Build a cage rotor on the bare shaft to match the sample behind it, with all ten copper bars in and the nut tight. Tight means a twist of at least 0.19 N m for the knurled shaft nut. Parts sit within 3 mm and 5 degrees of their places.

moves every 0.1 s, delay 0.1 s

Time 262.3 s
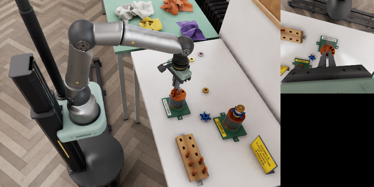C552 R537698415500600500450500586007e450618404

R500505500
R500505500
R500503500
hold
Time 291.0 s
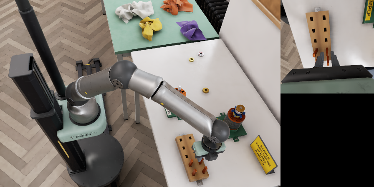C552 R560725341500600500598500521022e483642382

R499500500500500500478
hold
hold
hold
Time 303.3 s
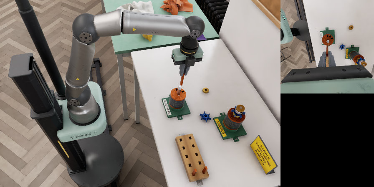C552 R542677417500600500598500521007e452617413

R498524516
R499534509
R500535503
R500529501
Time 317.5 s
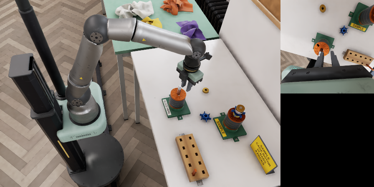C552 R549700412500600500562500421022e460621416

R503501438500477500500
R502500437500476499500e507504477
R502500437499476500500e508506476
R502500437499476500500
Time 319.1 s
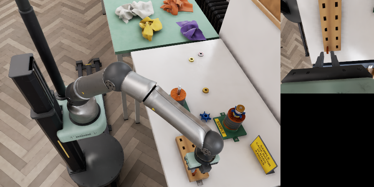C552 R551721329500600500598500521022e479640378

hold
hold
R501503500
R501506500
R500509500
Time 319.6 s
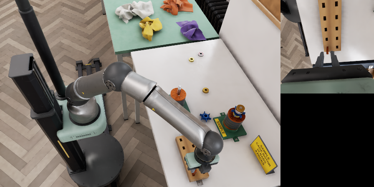C552 R551723329500600500598500521022e479640378

R500510500
hold
R500502500
R500500500500500499478
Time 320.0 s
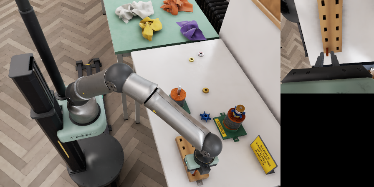C552 R551725329500600500598500521022e480641378

hold
hold
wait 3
R500495500
R500489500
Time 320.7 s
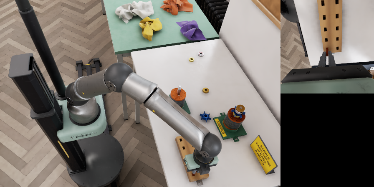C552 R551725329500600500598500521007e479640378

R500475501e494495500
R499462503
R498454513500503500500
R499452527500505501500
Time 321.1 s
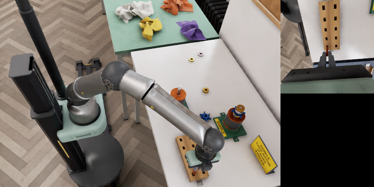C552 R551712330501600500598499520007e476636380

R498452543500508501500
R496452555500510500500
R495452562500511500500
R495455563501512500500
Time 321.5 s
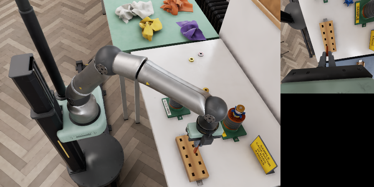C552 R550691350500600499600500508007e468627394

R495465564501513500500
R496476565501512500500
R496488565500512501500
R496497564500512501500
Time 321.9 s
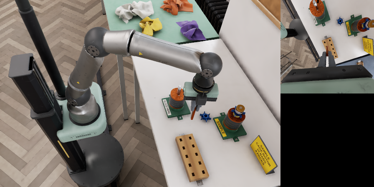C552 R548677378500600500599500489007e460621405

R496500564501512500500
R495500563501512500500
R495500558500511500500
R497500551500509500500
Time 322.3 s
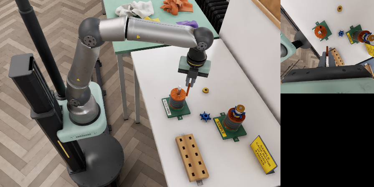C552 R546677406500600500596500471007e456619413

R497503541500507500500
R498509531500506500500
R499522520501504500500
R500534511501502500500
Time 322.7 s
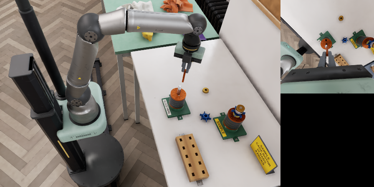C552 R545680423500600500592500461007e455619416

R500536505e503501497
R499531501
R500520499
R500511500
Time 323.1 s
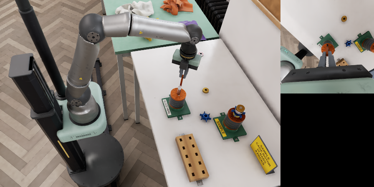C552 R545694425500600500591500460007e457619415

R500505500
R500503500
hold
hold
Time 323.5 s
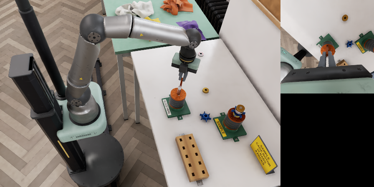C552 R545697425500600500591500460007e457619415

R500500500
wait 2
R500502500
R501503500
R501504500
R500504500
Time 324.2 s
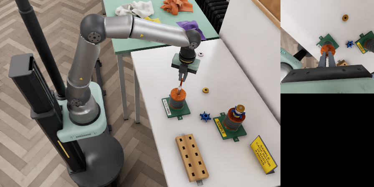C552 R545698425500600500591500460007e458620415

R500504500
R500504500
hold
hold
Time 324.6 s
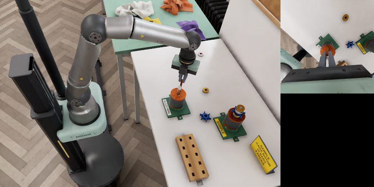C552 R545700425500600500592500460007e458620415

hold
R500507500
R500514500
R500518500
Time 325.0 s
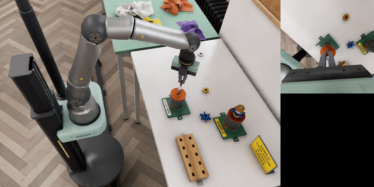C552 R545703425500600500592500460007e459620415

R500519500
R500520500
R500519500
R500516500
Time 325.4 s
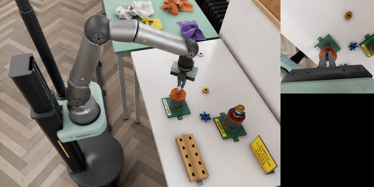C552 R545712425500600500592500460007e461621416

R500513500
R500508500
R500503500500500500515
hold
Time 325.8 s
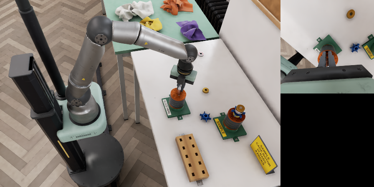C552 R545716425500600500591500460008e463622416

hold
hold
hold
hold
R500496500
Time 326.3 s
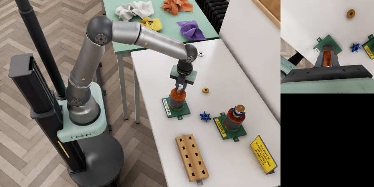C552 R545716425500600500591500460022e463622416

R500491500
R501485503
R503482509501500499500
R508487521503501498500
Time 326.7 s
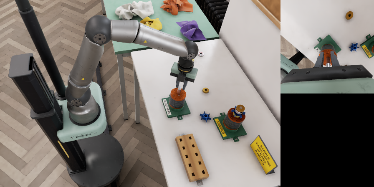C552 R546710427501600501591500460022e461621416

R513494533506501498500
R517498547508501497500
R520498555509501496500
R521499559510501495500
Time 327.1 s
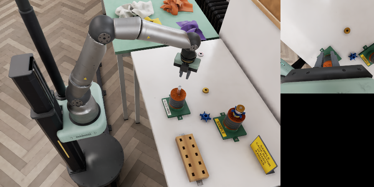C552 R553708446505599512591500458022e466623419

R522500559510501495526
R522499559510502495500
R522501559510502495500e520513511
R522508558510501495500
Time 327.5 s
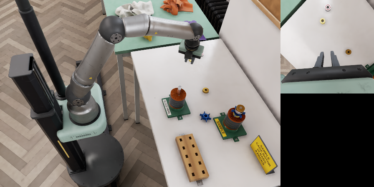C552 R562708469512596524590500456022e472627424

R522517557510501495500
R521529557510501495500
R520539554510502495500
R517545545508502495500
